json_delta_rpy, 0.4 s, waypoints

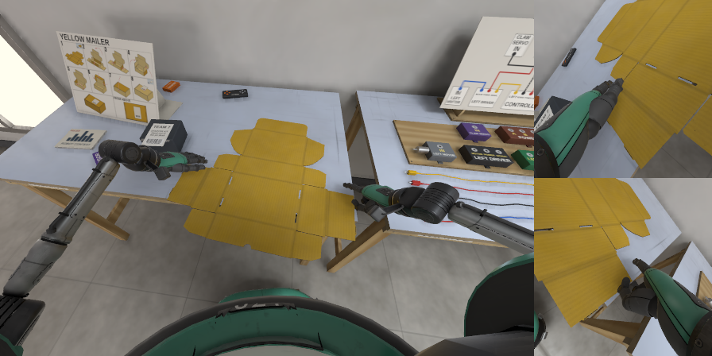R 342 -318 800, -11 -2 -99, 98 16 -11, 0, tips 33 78 95, 26 144 96, 5 40 64, -10 37 59, -22 37 54. L 496 230 808, -9 7 -99, -80 59 12, 30, tips 56 -103 74, 27 -143 97, 5 -153 102, -17 -145 97, -40 -123 85. Base. Head -5 50. Camera 109 -7 1338, 58 -6 -81, -9 -100 1

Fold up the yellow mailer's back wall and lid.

{"right": {"position": {"x": 45.5, "y": -18.0, "z": -6.6}, "rotation": {"roll": -1.4, "pitch": -5.4, "yaw": 13.7}, "thumb": {"thumb_x": 0.8, "thumb_y": 0.5, "thumb_z": -0.1}, "index": {"index_x": 0.0, "index_y": -0.5, "index_z": 0.6}, "middle": {"middle_x": 0.0, "middle_y": -0.8, "middle_z": 0.1}, "ring": {"ring_x": 0.0, "ring_y": -0.1, "ring_z": -0.2}, "little": {"little_x": 0.3, "little_y": 0.0, "little_z": -0.1}}, "left": {"position": {"x": -63.7, "y": -5.6, "z": -3.7}, "rotation": {"roll": -2.8, "pitch": -5.9, "yaw": -21.4}, "thumb": {"thumb_x": -0.1, "thumb_y": -0.5, "thumb_z": -0.4}, "middle": {"middle_x": 0.0, "middle_y": 0.0, "middle_z": 0.3}, "ring": {"ring_x": 0.0, "ring_y": 0.5, "ring_z": 0.7}, "little": {"little_x": 0.0, "little_y": 0.5, "little_z": 0.7}}}
